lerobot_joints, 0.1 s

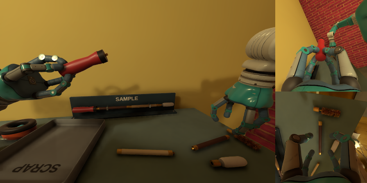R joints 79 88 -88 133 -103 67 101, 375 -338 932, 20 -2 -98, -80 57 -18, 60, tips 0 -36 123, 36 0 123, 0 37 123, -36 0 123. L joints 59 67 -79 107 34 54 152, 410 121 1089, 0 -94 34, -94 12 32, 21, tips 0 14 121, 15 0 121, 0 -20 123, -19 0 122. Torso joints 448. Base. Camera 169 -14 1092, 96 -14 -24, -15 -99 0
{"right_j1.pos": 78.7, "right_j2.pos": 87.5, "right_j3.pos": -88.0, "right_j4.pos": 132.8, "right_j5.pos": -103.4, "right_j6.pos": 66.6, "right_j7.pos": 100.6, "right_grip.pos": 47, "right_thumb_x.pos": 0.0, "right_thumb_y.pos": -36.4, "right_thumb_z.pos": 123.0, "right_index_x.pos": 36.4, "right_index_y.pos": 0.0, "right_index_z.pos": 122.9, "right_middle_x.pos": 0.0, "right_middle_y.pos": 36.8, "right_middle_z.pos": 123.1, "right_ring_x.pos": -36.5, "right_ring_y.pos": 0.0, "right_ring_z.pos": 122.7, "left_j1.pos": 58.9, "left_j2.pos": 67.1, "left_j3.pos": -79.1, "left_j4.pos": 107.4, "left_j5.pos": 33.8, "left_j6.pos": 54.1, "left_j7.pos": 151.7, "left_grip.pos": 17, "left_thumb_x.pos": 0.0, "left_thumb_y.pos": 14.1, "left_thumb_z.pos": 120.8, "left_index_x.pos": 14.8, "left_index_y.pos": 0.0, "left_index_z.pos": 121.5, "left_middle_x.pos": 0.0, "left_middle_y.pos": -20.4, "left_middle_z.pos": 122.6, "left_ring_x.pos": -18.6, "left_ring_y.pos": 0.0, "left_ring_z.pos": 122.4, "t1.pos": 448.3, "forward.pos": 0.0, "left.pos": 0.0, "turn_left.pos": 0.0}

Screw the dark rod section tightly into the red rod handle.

{"right_j1.pos": 78.4, "right_j2.pos": 86.8, "right_j3.pos": -89.4, "right_j4.pos": 132.1, "right_j5.pos": -104.8, "right_j6.pos": 66.0, "right_j7.pos": 101.5, "right_grip.pos": 48, "right_thumb_x.pos": 0.0, "right_thumb_y.pos": -37.0, "right_thumb_z.pos": 122.2, "right_index_x.pos": 37.1, "right_index_y.pos": 0.0, "right_index_z.pos": 122.7, "right_middle_x.pos": 0.0, "right_middle_y.pos": 37.3, "right_middle_z.pos": 123.0, "right_ring_x.pos": -37.1, "right_ring_y.pos": 0.0, "right_ring_z.pos": 122.4, "left_j1.pos": 61.8, "left_j2.pos": 67.4, "left_j3.pos": -83.3, "left_j4.pos": 107.3, "left_j5.pos": 36.8, "left_j6.pos": 55.8, "left_j7.pos": 168.0, "left_grip.pos": 5, "left_thumb_x.pos": -2.0, "left_thumb_y.pos": -3.0, "left_thumb_z.pos": 110.7, "left_index_x.pos": -18.2, "left_index_y.pos": -9.0, "left_index_z.pos": 94.5, "left_middle_x.pos": -4.0, "left_middle_y.pos": 24.6, "left_middle_z.pos": 78.6, "left_ring_x.pos": 24.3, "left_ring_y.pos": -5.0, "left_ring_z.pos": 74.5, "t1.pos": 448.2, "forward.pos": 0.0, "left.pos": 0.0, "turn_left.pos": 0.0}
